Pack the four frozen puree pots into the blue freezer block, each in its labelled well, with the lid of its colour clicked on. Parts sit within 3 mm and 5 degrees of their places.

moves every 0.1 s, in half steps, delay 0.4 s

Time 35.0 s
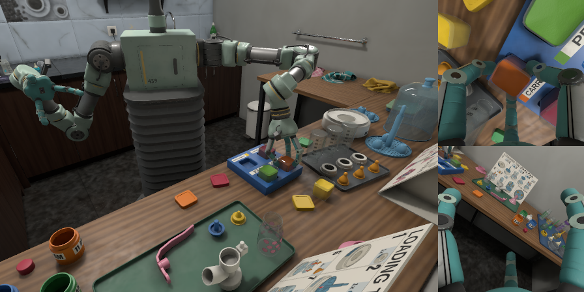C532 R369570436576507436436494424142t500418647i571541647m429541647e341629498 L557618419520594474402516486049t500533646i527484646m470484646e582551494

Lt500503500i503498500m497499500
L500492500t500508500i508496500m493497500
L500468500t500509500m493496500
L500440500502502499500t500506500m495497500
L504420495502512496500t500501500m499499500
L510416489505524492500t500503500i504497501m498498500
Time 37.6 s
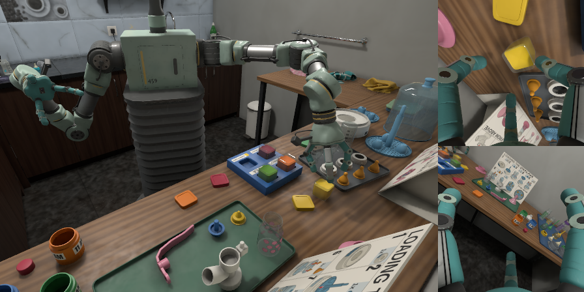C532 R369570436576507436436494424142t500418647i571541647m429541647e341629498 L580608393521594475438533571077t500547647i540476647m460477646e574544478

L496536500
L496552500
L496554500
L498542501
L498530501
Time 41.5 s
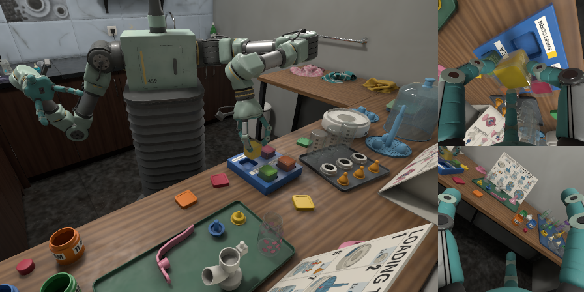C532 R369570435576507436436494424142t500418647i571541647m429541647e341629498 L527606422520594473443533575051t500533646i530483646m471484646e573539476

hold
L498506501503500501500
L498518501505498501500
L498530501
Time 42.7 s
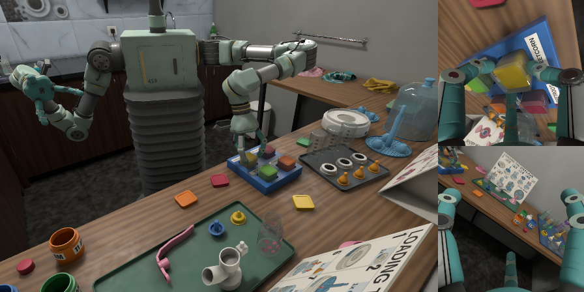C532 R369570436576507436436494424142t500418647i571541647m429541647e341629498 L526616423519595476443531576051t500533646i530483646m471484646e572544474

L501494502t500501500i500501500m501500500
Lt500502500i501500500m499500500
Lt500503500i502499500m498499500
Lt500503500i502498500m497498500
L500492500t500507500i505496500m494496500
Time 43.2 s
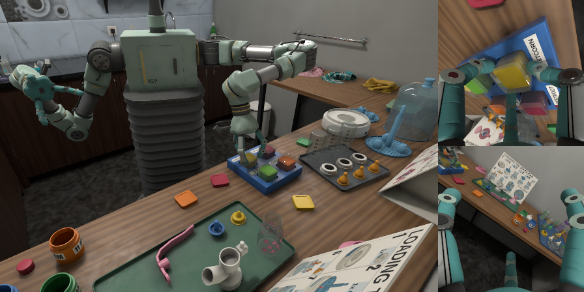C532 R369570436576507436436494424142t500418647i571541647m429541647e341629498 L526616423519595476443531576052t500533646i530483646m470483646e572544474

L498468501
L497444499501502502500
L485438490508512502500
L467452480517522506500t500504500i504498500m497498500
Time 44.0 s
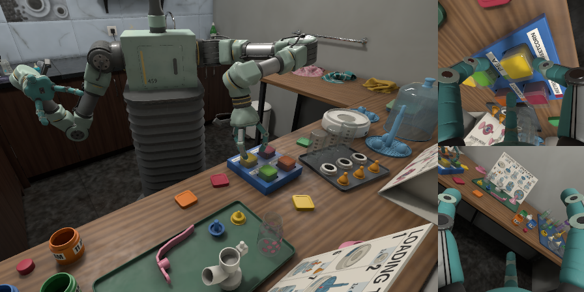C532 R369570436576507436436494424142t500418647i571541647m429541647e341629498 L525609422518596477445529578069t500542646i537479646m463479646e572540475

L417540447522536513500
L435556458520532514500
L460564475513524511500
L480558486510516508500
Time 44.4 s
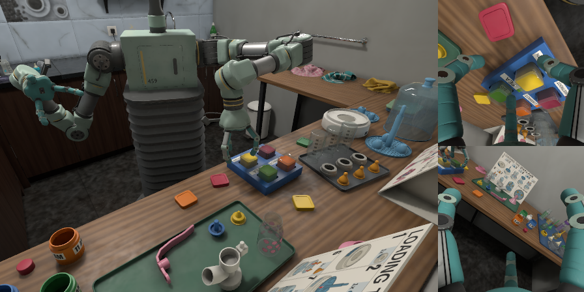C532 R369570435576507436436494424142t500418647i571541647m429541647e341629498 L511608413508599490462512592083t500550646i543475646m457475646e561538460

L493540497
hold
hold
hold
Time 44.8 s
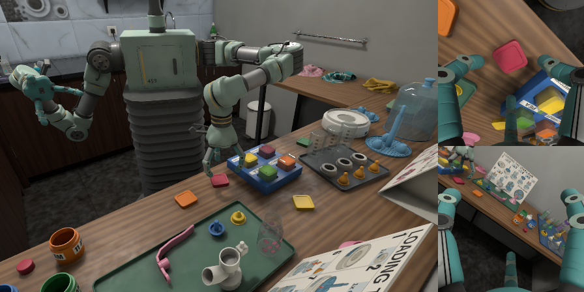C532 R369570435576507436436494424142t500418647i571541647m429541647e341629498 L502617407502600499475501597083t500550646i543475646m457475646e555543453

hold
hold
hold
hold
L504498502
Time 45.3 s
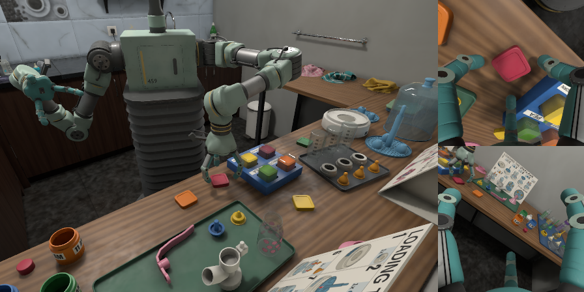C532 R369570436576507436436494424142t500418647i571541647m429541647e341629498 L501621407500600500477500597083t500550646i543475646m457475646e554546452

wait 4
L497514502498498501500
L495532503498496501500
L495540503
L498536504
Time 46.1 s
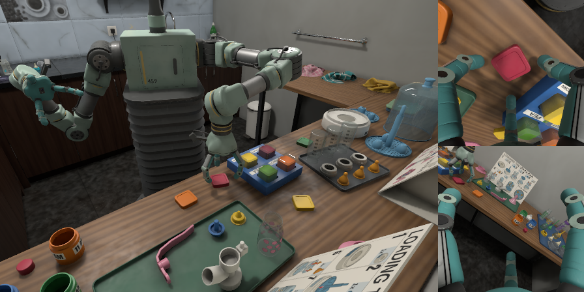C532 R369570436576507436436494424142t500418647i571541647m429541647e341629498 L502621407500600500477500597083t500550646i543475646m457475646e554546452

L500522500
hold
hold
hold
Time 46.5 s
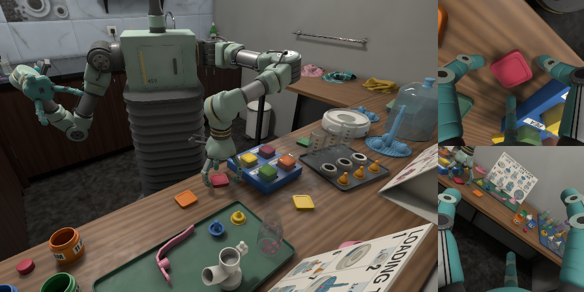C532 R369570436576507436436494424142t500418647i571541647m429541647e341629498 L501626407500600500475500597083t500550646i543475646m457475646e553550451

hold
Lt500491500i493504500m507504500
Lt500488500i490506500m511506500
Lt500488500i490506500
Lt500489500i490506500m510506500
Lt500498500i497502500m503502500
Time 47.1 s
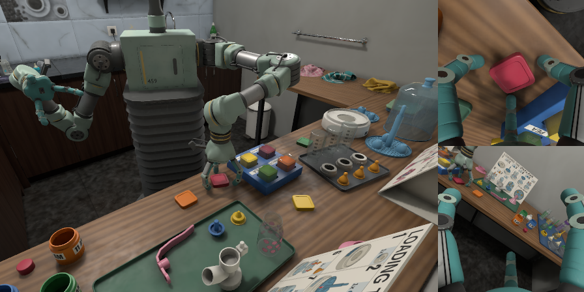C532 R369570436576507436436494424142t500418647i571541647m429541647e341629498 L501628407500600500475500597083t500550646i543475646m457475646e553551451

Lt500493498i489506497m511506497
Lt500486495i481511493m519511493
Lt500484495i478512492m522512492
L502480503
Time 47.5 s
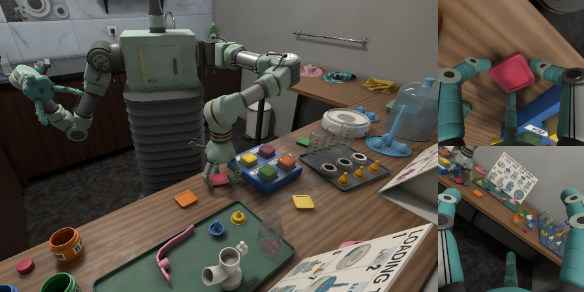C532 R369570436576507436436494424142t500418647i571541647m429541647e341629498 L501627407500600500475500597061t500537647i534480647m466481647e553551451

L502448503500498500500
L511410510500494500500
L526382520500488500500
L549380536500482500500
L575394555500478500500
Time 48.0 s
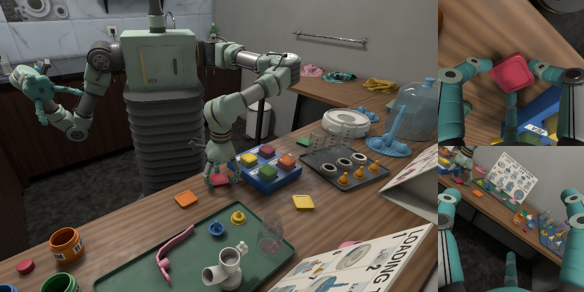C532 R369570435576507436436494424142t500418647i571541647m429541647e341629498 L501627407500600500475500597058t500536646i533481646m467482646e553551451

L598420570500476500500
L614446581500474500500
L623468585501474502500
L628486589501472502500
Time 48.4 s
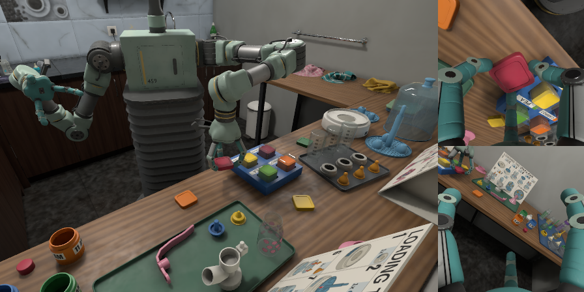C532 R369570435576507436436494423142t500418647i571541647m429541647e341629498 L506609410500600499469501595058t500536646i533481646m467482646e557541455

L621504586502472499500
L613520579502472499500
L590536565502476499500i478510493m522510493
L562546545500480500500
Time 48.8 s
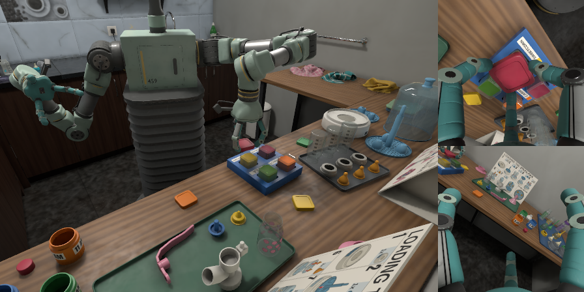C532 R369570436576507436436494423142t500418647i571541647m429541647e341629498 L523601422500600499456501590058t500536646i533481646m468482646e570535472

L534542526500486500500
hold
L503510505
hold
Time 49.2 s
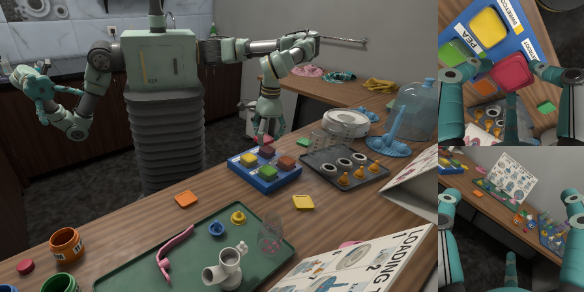C532 R369570436576507436436494423142t500418647i571541647m429541647e341629498 L542605435499600500442500581058t500535646i533481646m468482646e581540494

hold
hold
hold
hold
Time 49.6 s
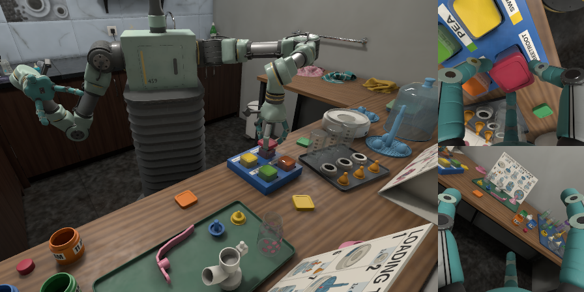C532 R369570436576507436436494424142t500418647i571541647m429541647e341629497 L544609436499600500439500579058t500535646i533481646m468482646e582542496

L498498501
L497498499i478510493m522509492
hold
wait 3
L499504503501498497500
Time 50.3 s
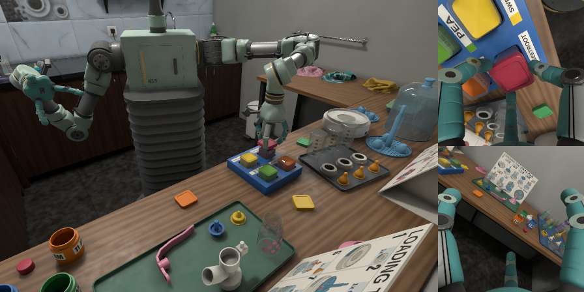C532 R369570436576507436436494424142t500418647i571541647m429541647e341629498 L544609436500600500439500579058t500535646i533481646m468481646e582542495

L500510504501496497500
L500516504i477509493m522510492
L499518503
L499516503
L499512503
hold
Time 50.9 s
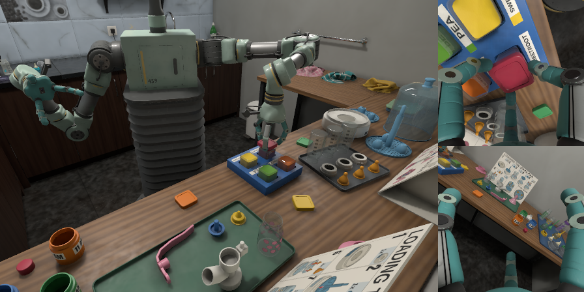C532 R369570436576507436436494424142t500418647i571541647m429541647e341629498 L544610436500600500438500579058t500535646i533481646m468481646e582542495

hold
hold
Lt500494498i488505497m512505497
L501496502t500501500i499500500m501500500
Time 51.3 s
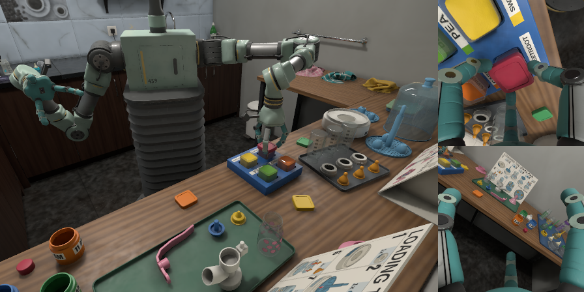C532 R369570436576507436436494424142t500418647i571541647m429541647e341629498 L544613436501600500438500578057t500534646i533480646m468481646e582543495

Lt500502500i501499500m499499500
Lt500502500i502499500m498499500
Lt500503500i503498500m497499500
L498494501t500509500i506496500m494496500
L498478501i506497500
L498462501498500501500t500496501i496503500m504502500
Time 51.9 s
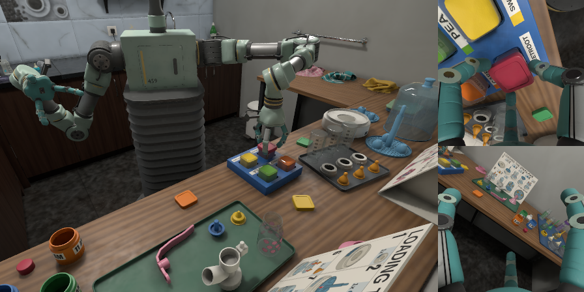C532 R369570436576507436436494424142t500418647i571541647m429541647e341629498 L544613436501600500438501578062t500537646i535479646m466480646e582543495

L498458501489494502500t500489501i490506500m510506500
L499466503479486503500t500489500i490506500
L499478503471480506500t500488500i490506500m510506500
L499486503465478507500t500488500i490506500m510506500
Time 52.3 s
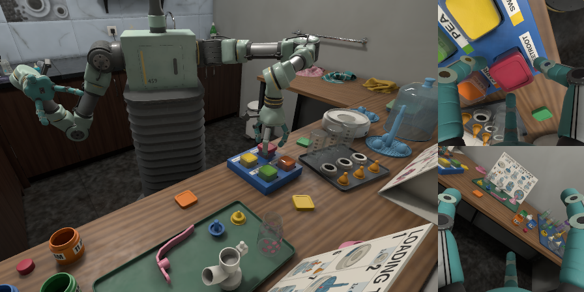C532 R369570436576507436436494424142t500418647i571541647m429541647e341629497 L544612436501600500438500578075t500544646i540476646m461477646e582543495

L498494501466478509500t500493500i490506500m510506500
L498500501464480510500t500495500i496502500m504503500
L498504501467480511500i496503500m504502500
L498510501467482511500t500497499i497502499m503502499
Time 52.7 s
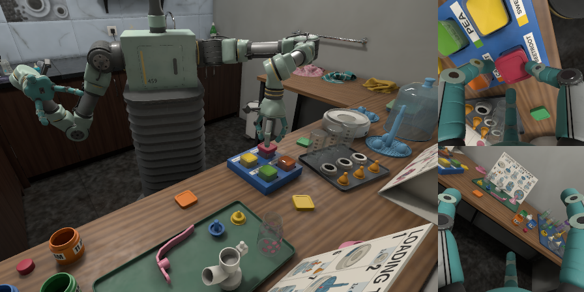C532 R369570436576507436436494423142t500418647i571541647m429541647e341629498 L544606436499599489432507573046t500529647i528484646m473484646e583542500

L498520501476486507500t500492497i490506496m510506496
L498528501t500499499i498501499m502501499
L499532503t500496499i495503498m505503498
L498530501t500504502i503498502m496498502
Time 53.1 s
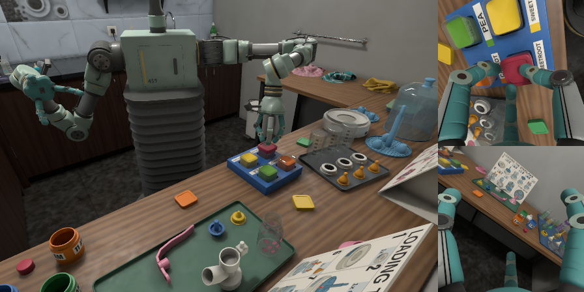C532 R369570436576507436436494423142t500418647i571541647m429541647e341629497 L544607435496595468423517561029t500522646i520488646m480489646e585547512

L499526503500500500500t500506503i503498502m495498502
Lt500509504m493498503
Lt500511505m492498504
L504522500t500512506m490498505
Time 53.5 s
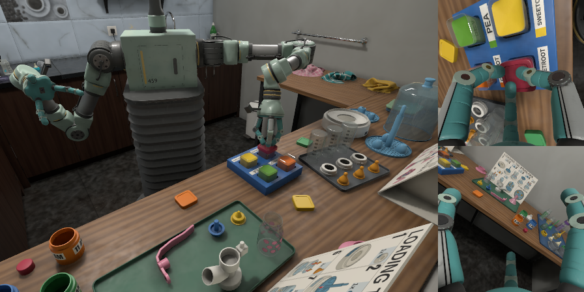C532 R369570436576507436436494423142t500418647i571541647m429541647e341629497 L543610435495592462420520557017t500516643i515491644m486491644e586549515

Lt500514506m489498505
Lt500515507m488497505
Lt500516507m487497505
Lt500518507m486496506
L504510502t500519507m485496506
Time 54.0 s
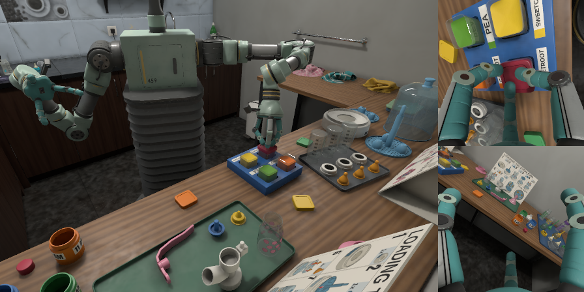C532 R369570436576507436436494423142t500418647i571541647m429541647e341629497 L543610435495592461420520557020t500515643i519489646m487490644e586550516

L504486502504500500500t500520507m484495506
L513474522509500492500t500530506i507496500m475489505
L526474555515500482500t500540502i515492500m467483501
L544484588518500473500t500542496i521488500m464480496
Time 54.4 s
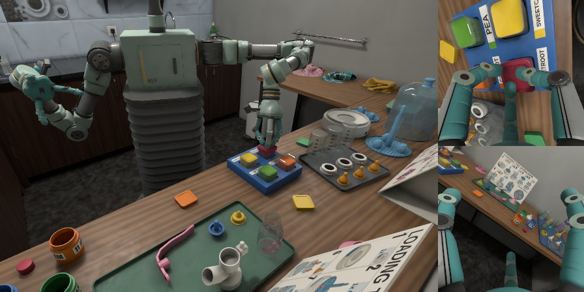C532 R369570436576507436436494424142t500418647i571541647m429541647e341629497 L543610435495592461420520557020t500516644i519489646m486491644e586550516

L563488605517498466500t500518496i519489500m482488496
L578494607516498465500t500496499i512493500m500498499
L592500599512498462500t500486500m509503500
L602504588513500467500
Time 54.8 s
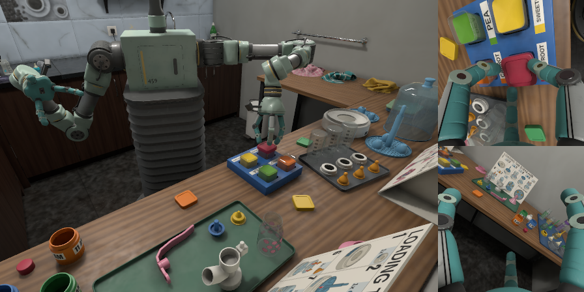C532 R369570435576507436436494424142t500418647i571541647m429541647e341629497 L545607437498594465421520558058t500544650i525486646m465482649e586549516

L608508579514500477500t500495500m505502500
L615514571516502492500
L620520561521502508500e481520577
L618532546523504519500e488516542
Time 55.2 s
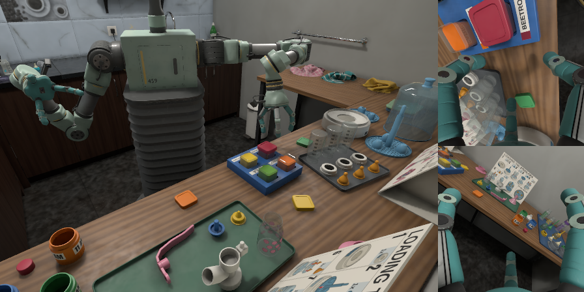C532 R369570436576507436436494424142t500418647i571541647m429541647e341629497 L557606454516595473425530560090t500555647i543476647m452473646e586550529

L605546530525504527500
L579554515525504529500
L551556504525502529500
L528542500520502525500
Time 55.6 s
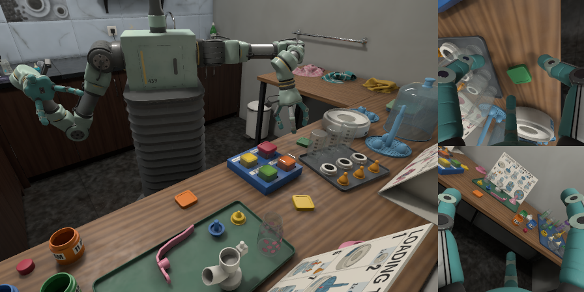C532 R369570436576507436436494423142t500418647i571541647m429541647e341629497 L575609466523595481428530563084t500550647i543475647m456475646e583553544

L510526501
hold
hold
hold
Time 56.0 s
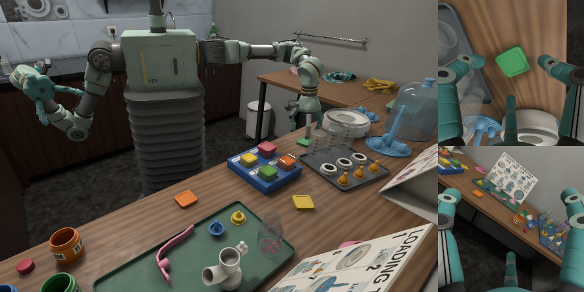C532 R369570436576507436436494423142t500418647i571541647m429541647e341629497 L590618470505600496426507567084t500550647i543475647m457475646e584553541

hold
L497516499
L495532499503498501500
L495540499
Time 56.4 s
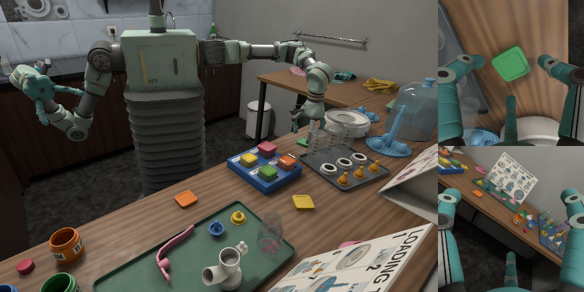C532 R369570436576507436436494424142t500418647i571541647m429541647e341629497 L591621470500600500426501568084t500550647i543475647m457475646e584553540

L496534498
L498522501
hold
hold
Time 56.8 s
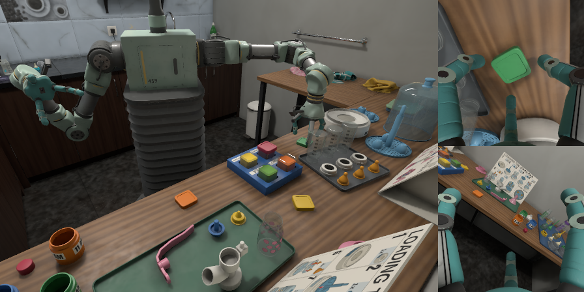C532 R369570436576507436436494424142t500418647i571541647m429541647e341629497 L591624470500600500426500567084t500550647i543475647m457475646e584553538

hold
L498498501
hold
Lt500492500i493504500m507504500
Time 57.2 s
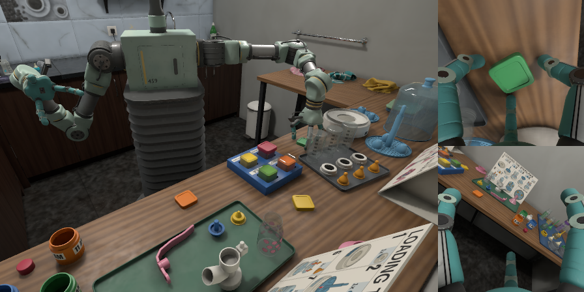C532 R369570436576507436436494424142t500418647i571541647m429541647e341629497 L591627469500600501426499567084t500550647i543476647m457475646e584553538

Lt500488500i490506500m511506500
Lt500488500i490506500m510506500
Lt500489500i490506500m510506500
Lt500498500i497502500m503502500
Lt500494498i490506497m510505497
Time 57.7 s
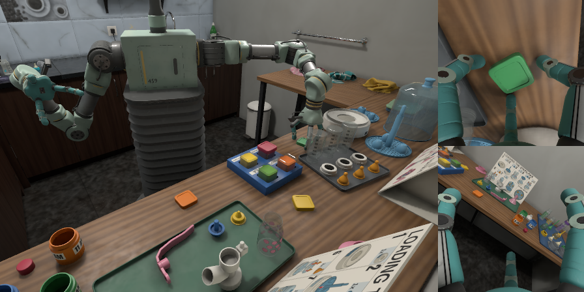C532 R369570436576507436436494424142t500418647i571541647m429541647e341629497 L590628469500600500426500567072t500543647i539478647m462478647e584553538

Lt500487496i481510494m518510494
Lt500483494i477512491m522512491
L497482502498500497500t500484495i478512492
L494454501494502490500
L482420497488502479500i478511493
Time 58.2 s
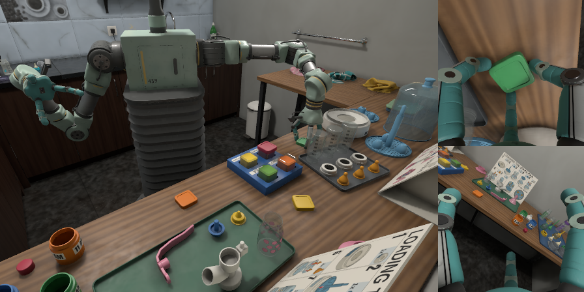C532 R369570436576507436436494424142t500418647i571541647m429541647e341629497 L590627469500600500426500567061t500537647i535481647m467481647e584553538

L462396490482504471500
L435390478479506468500
L412402462476508468500
L396422444475508471500
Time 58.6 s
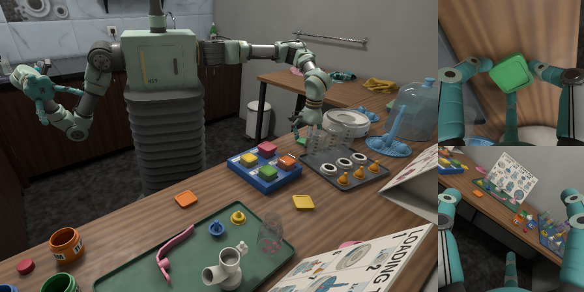C532 R369570436576507436436494424142t500418647i571541647m429541647e341629497 L590624469503600499426503567057t500535646i534482646m468482646e584553540

L387444428474508476500
L388460415476508487500
Re500500500 L390472407479510496500e510468384
L398480400485510502500
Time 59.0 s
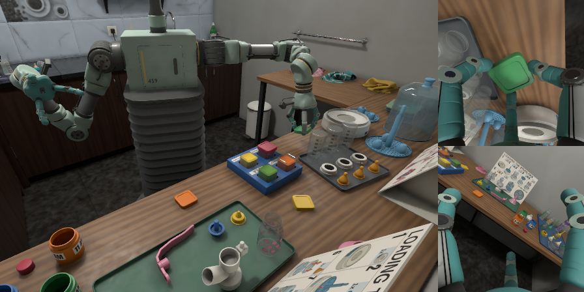C532 R369570436576507436436494424142t500418647i571541647m429541647e341629497 L581608465519597487431523568057t500535646i534482646m468482646e584552540

L406486393488510507500
L413492387495510510500
L419496381500510516500i477510493m522510493
L426502374509510518500
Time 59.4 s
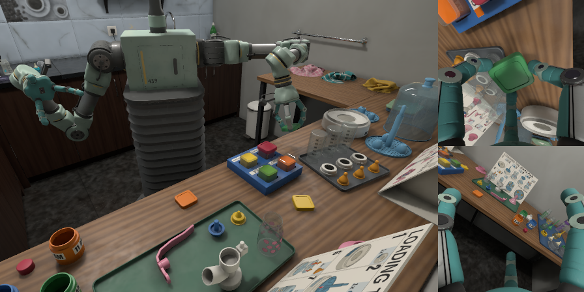C532 R369570436576507436436494424142t500418647i571541647m429541647e341629497 L565602453527593475435536567057t500535646i534482646m468482646e586549528

L435506369517508520500
L448514370527508521500
L461522377533508520500
L475530396536508518500
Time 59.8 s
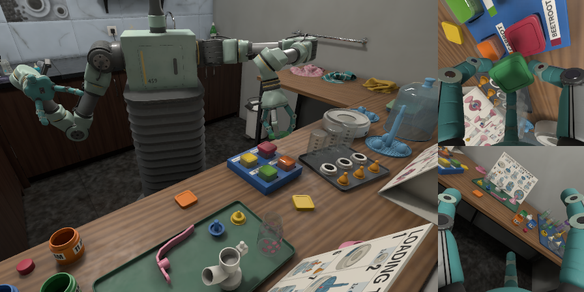C532 R369570436576507436436494424142t500418647i571541647m429541647e341629497 L549601432519593470438535570057t500535646i534481646m468482646e583543500

L487538424538506517500
L497534455532504514500
hold
L501508495t500486496m523510492
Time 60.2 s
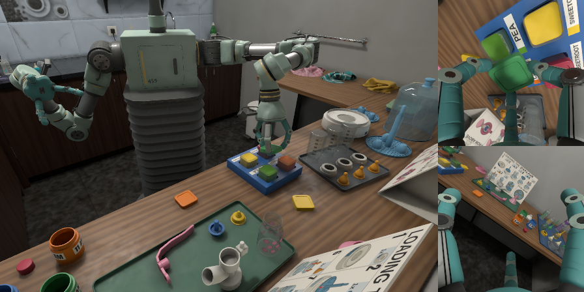C532 R369570436576507436436494424142t500418647i571541647m429541647e341629497 L541603414509598482437520575057t500535646i533481646m468482646e577542483

L501500502
hold
hold
L502504503500500500500
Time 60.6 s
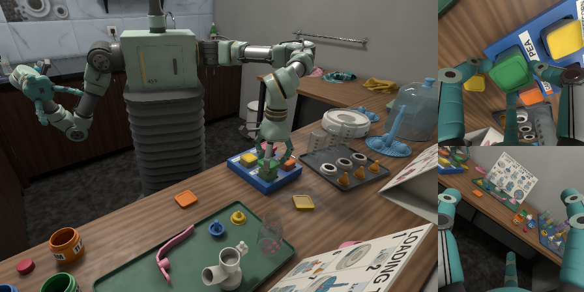C532 R369570435576507436436494424142t500418647i571541647m429541647e341629498 L539609404500600500439500579057t500535646i533481646m468482646e569543468

L501510506
L501516506502500499500
L500518504
L501516502
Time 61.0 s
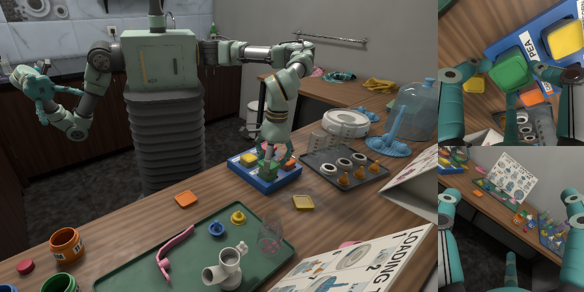C532 R369570436576507436436494424142t500418647i571541647m429541647e341629498 L539609404500600501439500579057t500535646i533481646m468482646e568544468

L501514502
hold
Li477510493m523509492
hold
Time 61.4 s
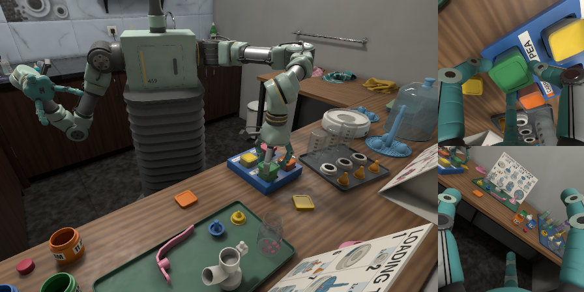C532 R369570436576507436436494424142t500418647i571541647m429541647e341629498 L540612405501600502439499579057t500535646i533481646m468482646e568545468

hold
L501498502t500490497i482507495m518507494
L501496502t500496499i494503499m506503499
Lt500501500i501500500m499500500
Lt500502500i502499500m498499500
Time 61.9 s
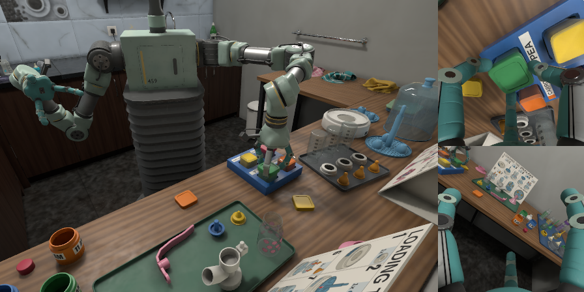C532 R369570436576507436436494424142t500418647i571541647m429541647e341629498 L540613405501600501439499579058t500535646i534481646m468481646e568546468

Lt500503500i502498500m498498500
L499494503t500504500i503498500m497498500
L499478503t500509500i506496500m494496500
L499462503498500501500t500497500i496502500m504502500
L499458503488494503500t500489500i490506500m510506500
L498466501477488504500t500489500i490506500m510506500
L499478503466480506500t500489500i490506500m510506500
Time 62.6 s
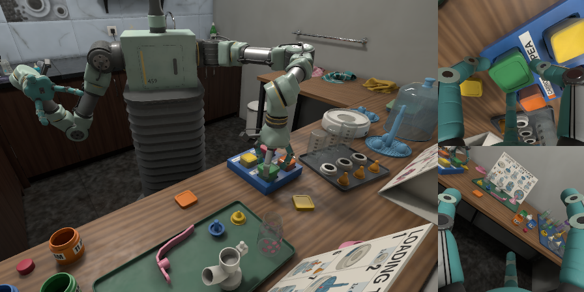C532 R369570436576507436436494424142t500418647i571541647m429541647e341629498 L540613405501600502439499579067t500540646i537479646m464479646e568545468

L498486501463478508500t500489500i490506500m510506500
L499492503461478509500t500496500i490505500m506503500
L498498501462480511500t500496500i496502500m505502500
L498504501463480513500t500500501m501500500
